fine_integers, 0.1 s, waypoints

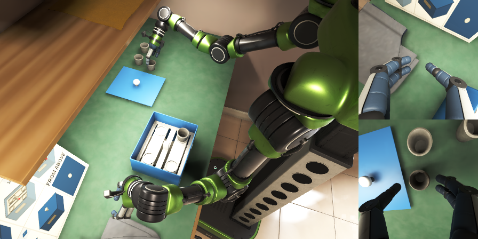R 726 -241 78, 16 11 -98, 9 -99 -10, 71, tips 0 -45 145, 12 44 147, -12 44 147. L 398 497 142, 36 31 -88, 64 -77 -1, 30, tips 0 24 145, 12 -23 147, -12 -23 146. Base. Camera 183 618 934, 21 -54 -81, -88 -47 9
72627,-24079,7809,-30258,-1200,-2524,7142,0,-4482,14528,1151,4351,14684,-1152,4389,14669,39847,49719,14151,-27111,-9845,-6824,2955,0,2390,14546,1151,-2277,14675,-1152,-2273,14626,0,0,0

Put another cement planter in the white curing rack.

72631,-24073,5641,-30259,-1190,-2525,6974,0,-4295,14528,1151,4168,14684,-1151,4207,14670,39817,49714,14173,-27129,-9759,-6762,2933,0,2251,14568,1151,-2182,14663,-1151,-2198,14615,-45,51,1
